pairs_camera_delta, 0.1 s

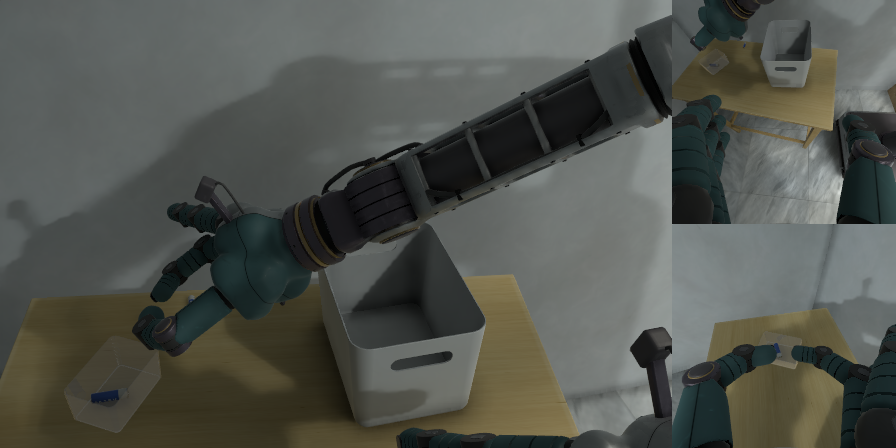R -239 107 980, -85 38 37, 10 -56 82, 22, tips 0 -27 208, 37 163 208, 0 24 211, -37 161 210. L 188 212 683, -27 11 96, 95 -12 28, 202, tips 0 120 232, 37 -117 234, 0 -117 234, -37 -117 234. Camera 810, -1 -82 -57

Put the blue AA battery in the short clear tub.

R: position x=+20 y=-9 z=-9 rotation rx=+0.3 ry=+0.7 rz=-0.1 grip=+1 thumb thumb_x=+0 thumb_y=+0 thumb_z=+0 index index_x=+0 index_y=+1 index_z=-1 middle middle_x=+0 middle_y=+0 middle_z=+0 ring ring_x=+0 ring_y=+4 ring_z=-4 | L: position x=+0 y=+0 z=+0 rotation rx=-0.1 ry=-0.2 rz=+0.0
